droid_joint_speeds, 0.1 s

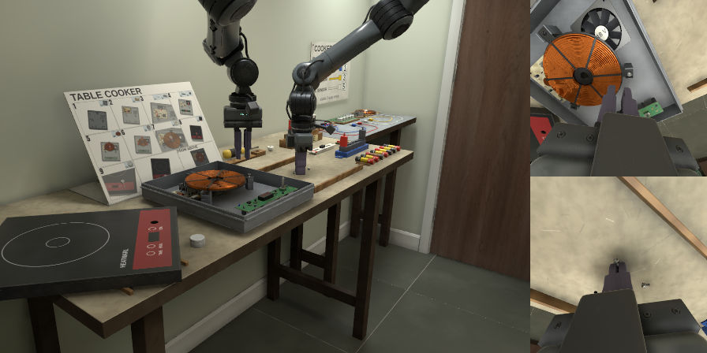R joints 46 -1 -89 36 -52 -25 63, 441 -34 812, 0 0 -100, 82 -58 0, 2. L joints 39 36 -67 81 -71 -37 84, 421 219 912, 0 0 -100, -59 -81 0, 12. Torso joints 655. Base. Camera -396 927 1195, 68 -66 -30, -69 -72 2

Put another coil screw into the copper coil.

[0.30, 0.50, -0.14, 1.23, -0.52, -0.19, 0.85, 1.00, -0.39, 0.40, 0.42, 0.57, 0.23, 0.46, 0.49, 0.81, -0.003, 0.000, 0.000, 0.00]
